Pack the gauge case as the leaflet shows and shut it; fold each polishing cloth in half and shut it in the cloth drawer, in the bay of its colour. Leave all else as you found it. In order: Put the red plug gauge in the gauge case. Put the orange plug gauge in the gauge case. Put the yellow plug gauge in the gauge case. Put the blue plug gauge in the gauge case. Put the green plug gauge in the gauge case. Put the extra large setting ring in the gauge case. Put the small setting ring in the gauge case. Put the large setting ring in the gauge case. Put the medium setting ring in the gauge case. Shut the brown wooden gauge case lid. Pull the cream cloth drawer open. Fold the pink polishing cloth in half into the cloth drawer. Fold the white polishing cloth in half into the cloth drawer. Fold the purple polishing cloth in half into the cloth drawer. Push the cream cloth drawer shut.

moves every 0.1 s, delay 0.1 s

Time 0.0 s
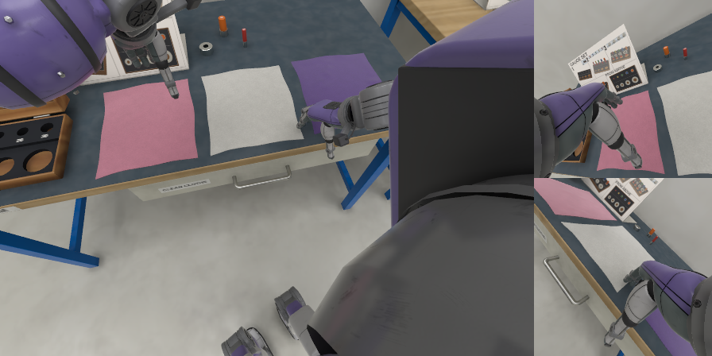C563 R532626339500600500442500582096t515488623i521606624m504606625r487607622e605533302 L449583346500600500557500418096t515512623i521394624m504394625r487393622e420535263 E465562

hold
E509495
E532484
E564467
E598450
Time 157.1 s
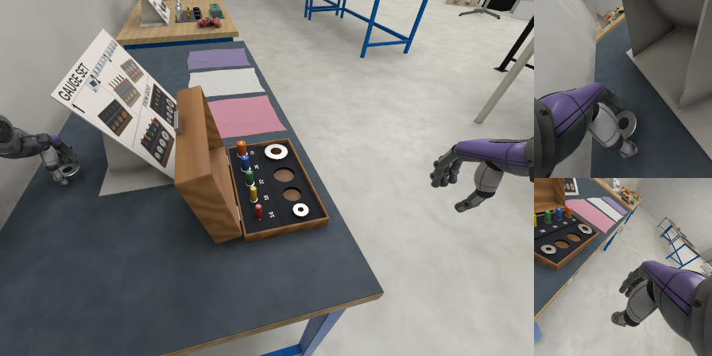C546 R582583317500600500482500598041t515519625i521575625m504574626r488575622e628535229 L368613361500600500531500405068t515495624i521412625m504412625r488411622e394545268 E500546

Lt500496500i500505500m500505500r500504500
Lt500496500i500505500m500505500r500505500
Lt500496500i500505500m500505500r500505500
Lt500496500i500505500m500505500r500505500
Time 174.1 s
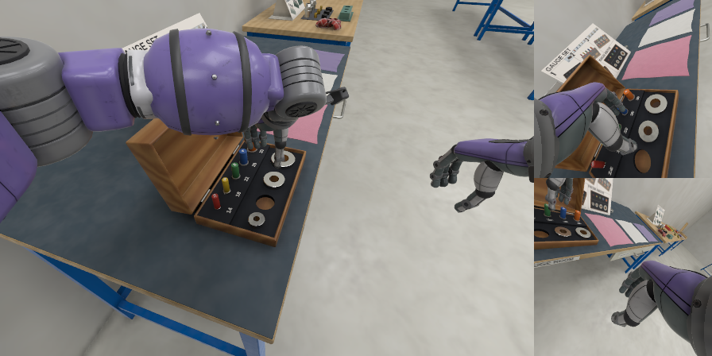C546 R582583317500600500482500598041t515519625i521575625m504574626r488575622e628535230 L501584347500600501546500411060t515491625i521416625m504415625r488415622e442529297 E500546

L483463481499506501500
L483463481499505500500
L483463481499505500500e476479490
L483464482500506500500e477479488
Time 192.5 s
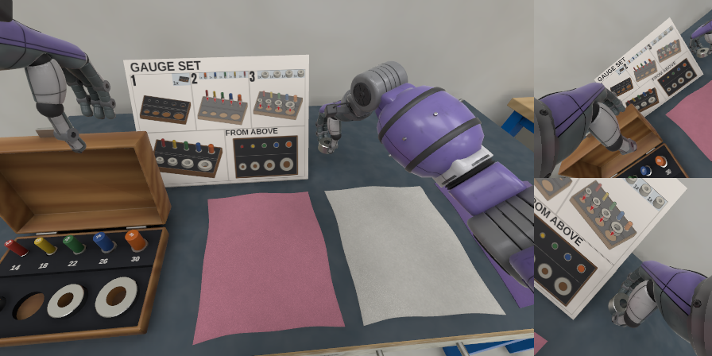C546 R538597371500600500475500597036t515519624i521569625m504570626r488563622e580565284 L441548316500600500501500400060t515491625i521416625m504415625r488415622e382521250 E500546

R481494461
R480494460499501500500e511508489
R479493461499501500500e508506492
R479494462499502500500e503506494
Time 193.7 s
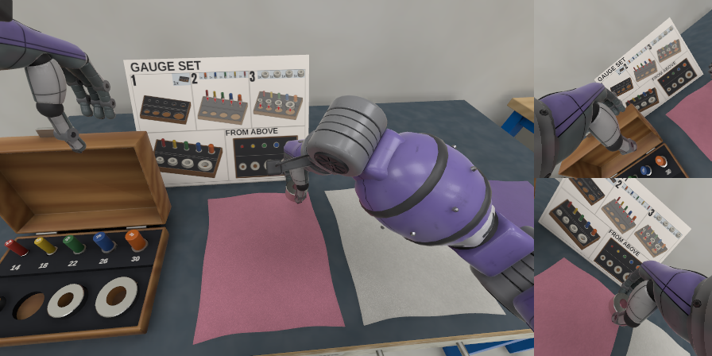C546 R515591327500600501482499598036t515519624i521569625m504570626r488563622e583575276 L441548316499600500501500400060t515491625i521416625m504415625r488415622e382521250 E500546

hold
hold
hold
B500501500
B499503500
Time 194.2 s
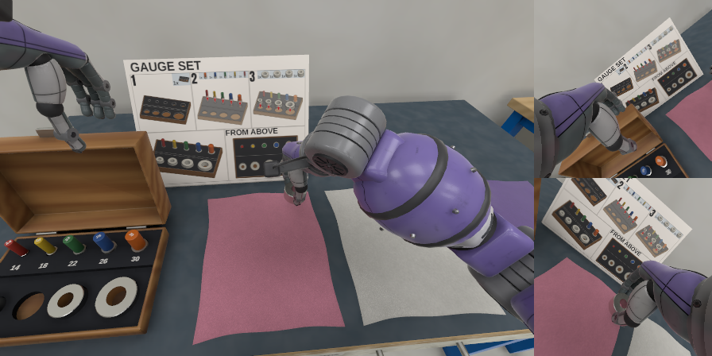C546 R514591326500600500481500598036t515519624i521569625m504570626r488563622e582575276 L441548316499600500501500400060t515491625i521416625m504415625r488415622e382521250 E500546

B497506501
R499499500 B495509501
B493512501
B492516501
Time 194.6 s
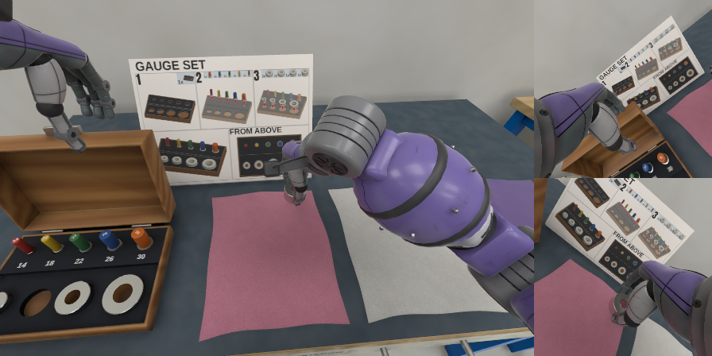C546 R514591326500600500481500598036t515519624i521569625m504570626r488563622e582575277 L441548316499600500501500400060t515491625i521416625m504415625r488415622e383521250 E500546

B491518502
B490521503
B488523503
B487526502
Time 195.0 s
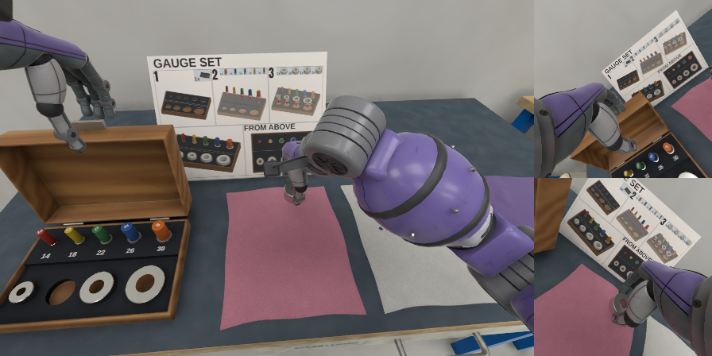C546 R514591326500600500481500598036t515519624i521569625m504570626r488563622e583575277 L441548316499600500501500400060t515491625i521416625m504415625r488415622e383521250 E500546

B486528502
B484531503
B483533504
B483534504
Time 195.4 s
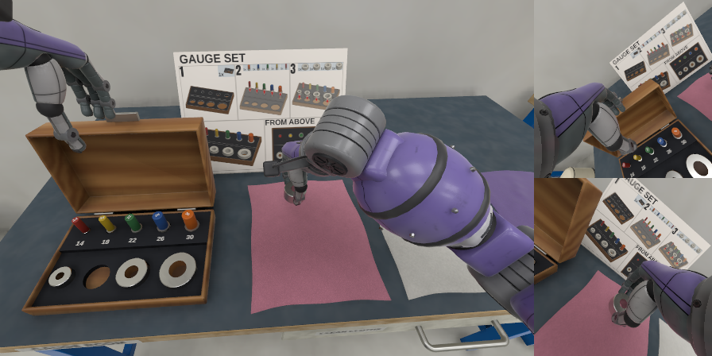C546 R514591326500600500481500598036t515519624i521569625m504570626r488563622e584575277 L441548316499600500501500400060t515491625i521416625m504415625r488415622e384521251 E500546

B482535504
B481537504
B481537504
B480539504
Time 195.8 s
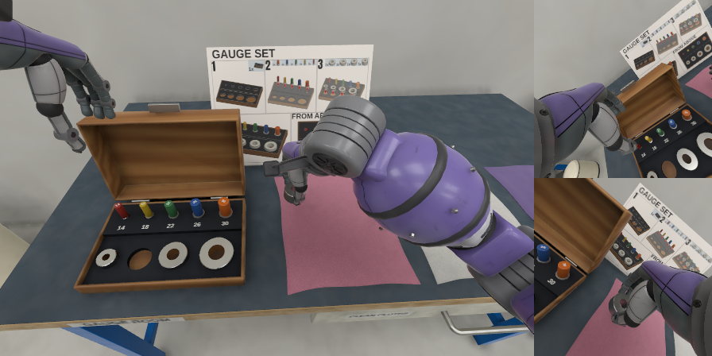C546 R514591326500600500481500598036t515519624i521569625m504570626r488563622e584575277 L441548316499600500501500400060t515491625i521416625m504415625r488415622e384521251 E500546

B480539504
B480540504
B481539504
B480539504
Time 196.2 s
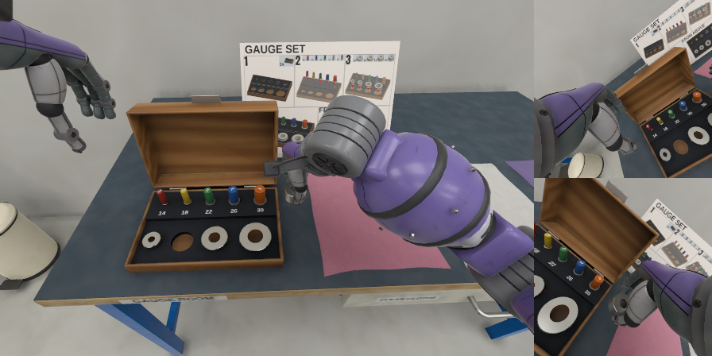C546 R514591326500600500481500598036t515519624i521569625m504570626r488563622e584575278 L441548316499600500501500400060t515491625i521416625m504415625r488415622e384521251 E500546

B480539504
B481538504
B481537503
B482536503
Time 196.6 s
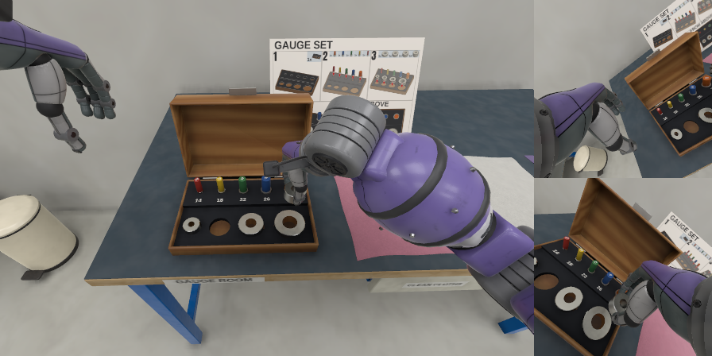C546 R514591326500600500481500598036t515519624i521569625m504570626r488563622e584575278 L441548316499600500501500400060t515491625i521416625m504415625r488415622e384521251 E500546

B483535504
B483533504
B484531503
B485529503
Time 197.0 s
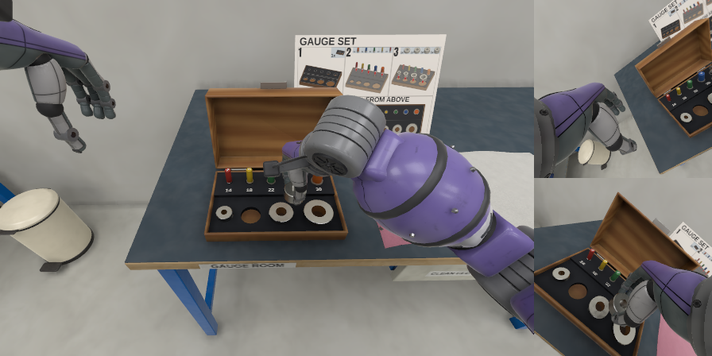C546 R514591326500600500481500598036t515519624i521569625m504570626r488563622e584575277 L441548316500600500501500400060t515491625i521416625m504415625r488415622e384521251 E500546

B486527503
B488524502
Rt503525494m500489496 B489522502
B491518502
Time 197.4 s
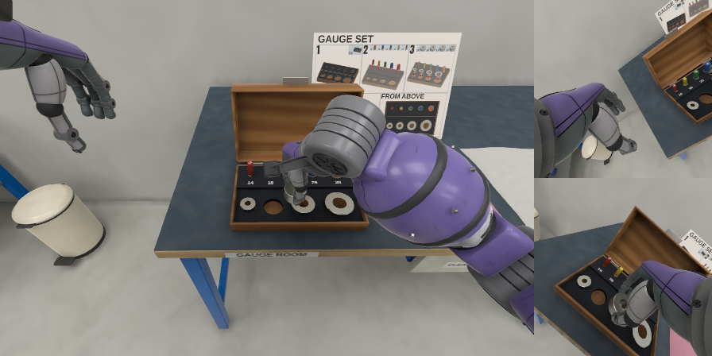C546 R514591326500600500481500598036t515519624i521569625m504570626r488563622e583575277 L441548316500600500501500400060t515491625i521416625m504415625r488415622e384521251 E500546

B492515502
B494513501
B495510501
B497507501
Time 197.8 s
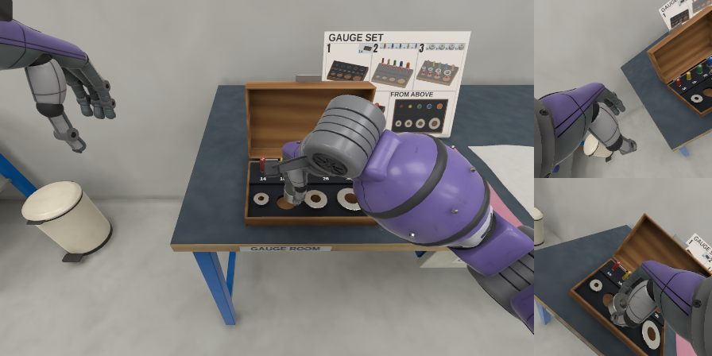C546 R514591326500600500481500598036t516519624i521569625m504570626r488563622e583575277 L441548316499600500501500400060t515491625i521416625m504415625r488415622e383521250 E500546

B498503500
hold
hold
hold
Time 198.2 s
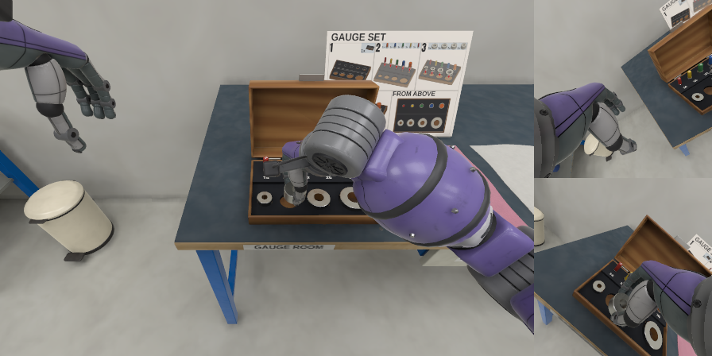C546 R514591326500600500481500598036t516519624i521569625m504570626r488563622e582575277 L441548316499600500501500400060t515491625i521416625m504415625r488415622e382521250 E500546

hold
R500501502
R500503505
R499506510
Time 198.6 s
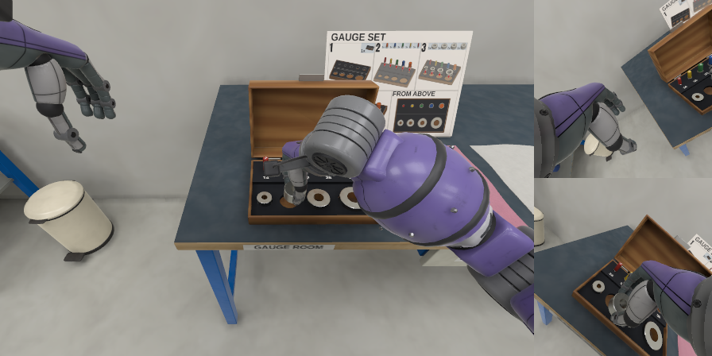C546 R514591326500600500481500598036t516519624i521569625m504570626r488563622e582575277 L441548316499600500501500400060t515491625i521416625m504415625r488415622e382521250 E500546

R498508514t501525493
R498511517
R498513518
R499516516
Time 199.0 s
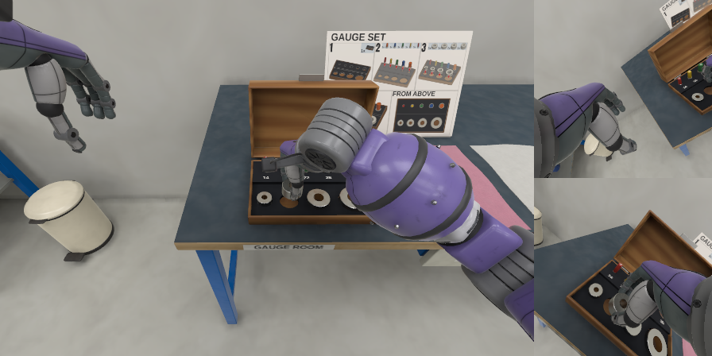C546 R513595333500600500481500598036t515519624i521569625m504570626r488563622e581576277 L441548316499600500501500400060t515491625i521416625m504415625r488415622e382521250 E500546

R499517511
R499518505
R499518502
R500513500
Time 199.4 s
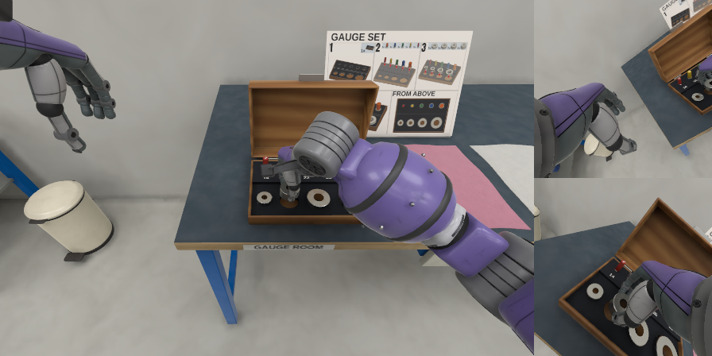C546 R513603337500600500481500598036t515519624i521569625m504570626r488563622e579578276 L441548316499600500501500400060t515491625i521416625m504415625r488415622e382521250 E500546

R500507500
R500503500
hold
hold
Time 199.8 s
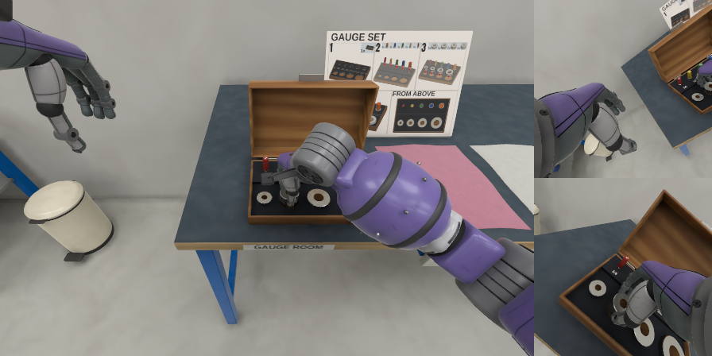C546 R513606337500600500481500598036t515519624i521569625m504570626r488563622e579580275 L441548316499600500501500400060t515491625i521416625m504415625r488415622e382521250 E500546

hold
R501500500t500525494
R502501501
R501503501
R500503500
R500503500
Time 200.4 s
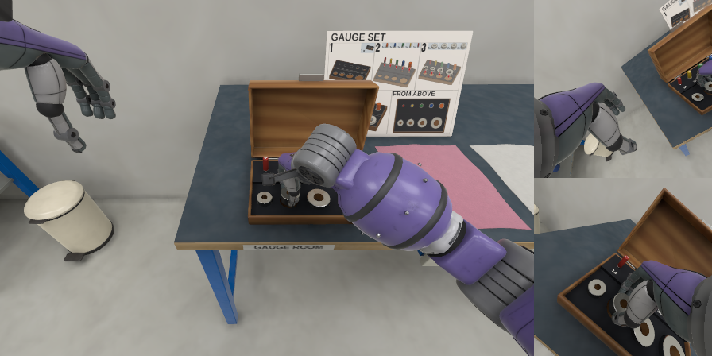C546 R513607337500600500481500598036t514519624i521569625m504570626r488563622e579580274 L441548316499600500501500400060t515491625i521416625m504415625r488415622e382521250 E500546

R500503500
R500503500
R500502499
R499501499
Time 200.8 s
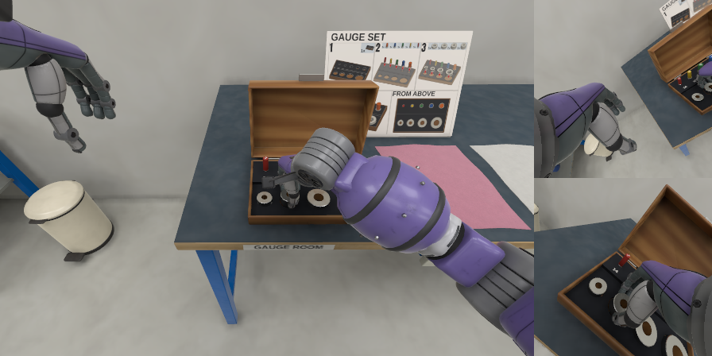C546 R513609337500600500481500598036t514519624i521569625m504570626r488563622e579580274 L441548316499600500501500400060t515491625i521416625m504415625r488415622e382521250 E500546

R499502500
R500502500
R500502500
R500501500
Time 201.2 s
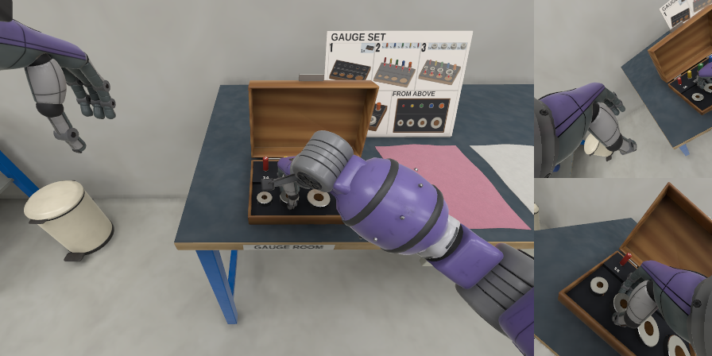C546 R513610337500600500481500598036t514519624i521569625m504570626r488563622e579581273 L441548316499600500501500400060t515491625i521416625m504415625r488415622e382521250 E500546

R500502500
hold
R501503500
R500499500
Rt503526494
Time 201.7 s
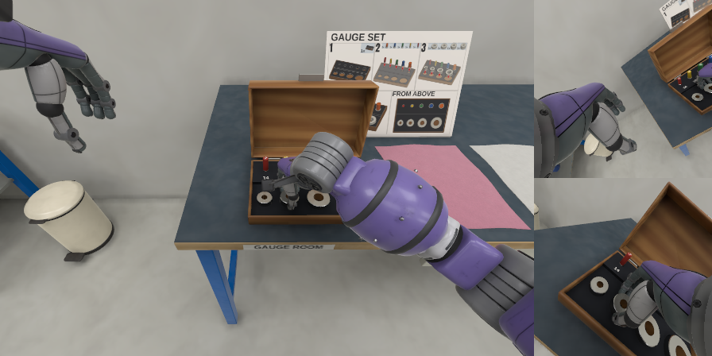C546 R513610337500600500481500598036t514518624i521568625m504569625r488563622e579581273 L441548316499600500501500400060t515491625i521416625m504415625r488415622e382521250 E500546

hold
hold
hold
hold
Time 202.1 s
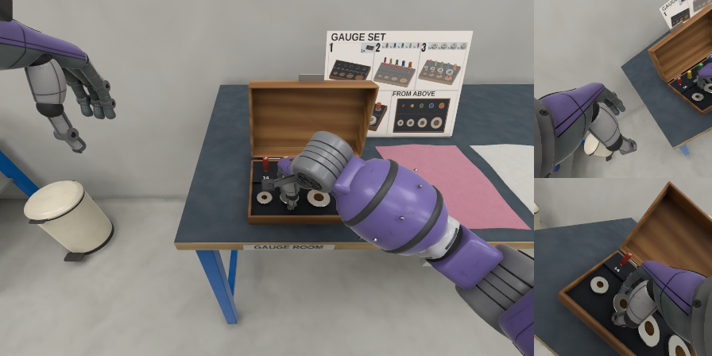C546 R513610337500600500481500598036t515518624i521568625m504569626r488563622e579581273 L441548316499600500501500400060t515491625i521416625m504415625r488415622e382521250 E500546

R500500500t501513498i500493498m500495498
Rt499500500i500499500m500500501
Rt500499500i500501500m500501500r500501500
Rt500499500i500502500m500502500r500502500
Rt500499500i500503500m500503500r500503500
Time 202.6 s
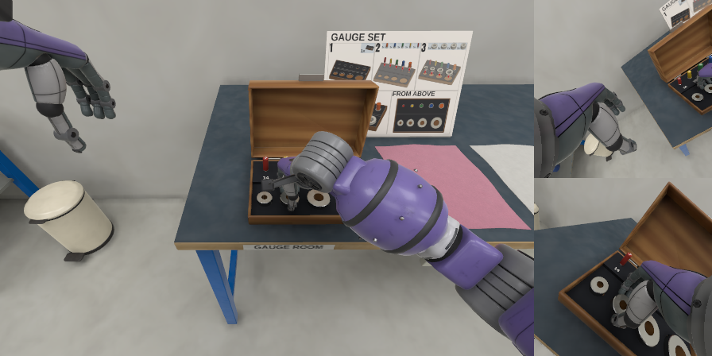C546 R513610337500600500481500598039t515515625i521569626m504570626r488564622e579581273 L441548316499600500501500400060t515491625i521416625m504415625r488415622e382521250 E500546

Rt500499500i500503500m500503500r500504500
Rt500495500i500509500m500509500r500511500
Rm500509500r500514500
Rt500499500m500506500
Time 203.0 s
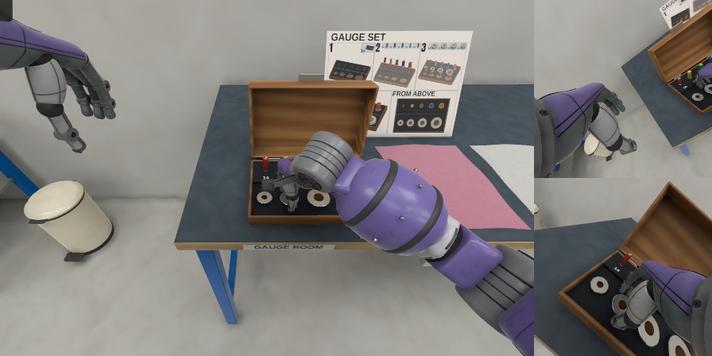C546 R513610337500600500481500598049t514512625i521576626m504576626r488572622e579581273 L441548316499600500501500400060t515491625i521416625m504415625r488415622e382521250 E500546

Rt501502500
hold
Rt500502500
Rt500501500
hold
R500498500m501500499
R500493500
